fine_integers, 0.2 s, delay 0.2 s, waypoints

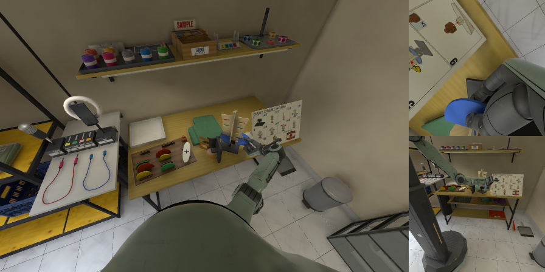R 657 -406 922, 92 40 -7, -7 -3 -100, 0, tips 22 44 147, 29 62 150, 8 61 148, -13 52 67. Base. Head -10 49. Camera 106 -14 1679, 64 -11 -76, -17 -99 0
65662,-40561,92162,-14368,9481,-8747,0,2157,4410,14745,2911,6182,14952,837,6139,14755,-1338,5162,6675,0,0,0,-1734,8595

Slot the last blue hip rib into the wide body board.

63759,-43812,91304,-13687,9326,-8665,0,2374,7194,13548,2623,4529,14213,651,5076,14230,-1336,5166,6667,12,0,23,-1734,8595
